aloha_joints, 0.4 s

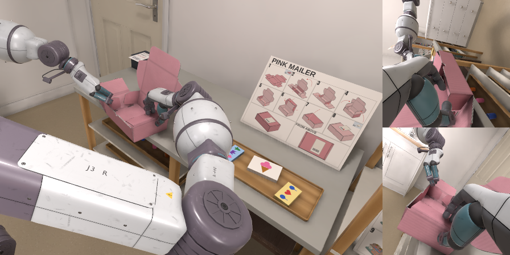R joints 81 50 -66 100 109 -45 -54, 690 -78 75, 6 35 -94, 16 92 35, 37, tips 21 29 154, 29 86 154, 6 87 155. L joints 81 65 -74 122 72 -26 -60, 644 139 73, 65 -16 -74, 16 99 -7, 16, tips 24 -31 134, 26 -82 135, 9 -55 88. Torso joints 417. Base. Camera 135 -665 641, 64 47 -60, 64 -76 9
[1.408, 1.133, -1.298, 2.126, 1.260, -0.447, -1.045, 0.14, 0.024, -0.031, 0.134, 0.026, -0.082, 0.135, 0.009, -0.055, 0.088, 1.419, 0.874, -1.145, 1.754, 1.909, -0.786, -0.938, 0.31, 0.021, 0.029, 0.154, 0.029, 0.086, 0.154, 0.006, 0.087, 0.155, 0.417, 0.000, 0.000, 0.000]

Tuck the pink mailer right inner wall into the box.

[1.449, 1.213, -1.275, 2.135, 1.605, -0.458, -1.128, 0.12, 0.024, -0.033, 0.134, 0.026, -0.082, 0.135, 0.009, -0.054, 0.093, 1.421, 0.870, -1.154, 1.743, 1.900, -0.790, -0.931, 0.30, 0.021, 0.029, 0.154, 0.029, 0.086, 0.154, 0.005, 0.085, 0.154, 0.417, 0.000, 0.000, 0.000]
